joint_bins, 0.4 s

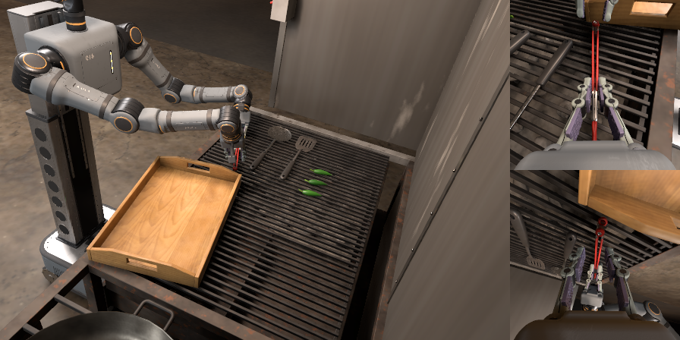R joints 62 -20 40 17 -96 -95, 639 79 68, -2 45 -89, -91 -38 -17, 35. L joints 22 26 84 75 -84 115, 588 207 22, 32 -74 -59, -92 -39 -1, 10. Torso joints 676. Camera 1083 -987 869, -26 76 -59, 91 40 11

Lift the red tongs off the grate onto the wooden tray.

122 130 117 132 141 124 85 128 128 128 128 128 128 14 128
